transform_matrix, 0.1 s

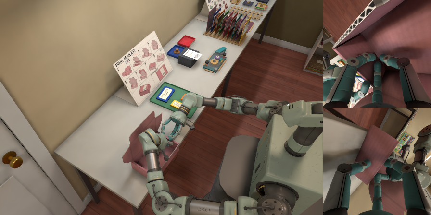R 519 -101 63, 19 91 -38, 8 37 93, 35, tips 0 -26 147, 22 14 147, -21 14 146. L 525 -74 27, -11 -52 -85, 17 83 -53, 12, tips 0 15 147, 13 -5 146, -12 -5 146. Base. Camera 270 568 1105, 26 -61 -75, -92 -39 0
right matrix: -0.979 0.077 0.190 0.519 0.205 0.370 0.906 -0.101 -0.001 0.926 -0.378 0.063; gripper: 0.035; thumb: 0.000 -0.026 0.147; index: 0.022 0.014 0.147; middle: -0.021 0.014 0.146
left matrix: -0.979 0.171 -0.113 0.525 0.205 0.832 -0.515 -0.074 0.006 -0.527 -0.850 0.027; gripper: 0.012; thumb: 0.000 0.015 0.147; index: 0.013 -0.005 0.146; middle: -0.012 -0.005 0.146
base: 0.000 0.000 0.000

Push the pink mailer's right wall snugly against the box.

right matrix: -0.985 0.065 0.158 0.533 0.171 0.372 0.913 -0.121 0.001 0.926 -0.377 0.062; gripper: 0.033; thumb: 0.000 -0.026 0.146; index: 0.021 0.012 0.147; middle: -0.022 0.011 0.146
left matrix: -0.985 0.148 -0.086 0.536 0.171 0.836 -0.522 -0.099 -0.005 -0.529 -0.849 0.026; gripper: 0.017; index: 0.013 -0.012 0.148; middle: -0.014 -0.012 0.148
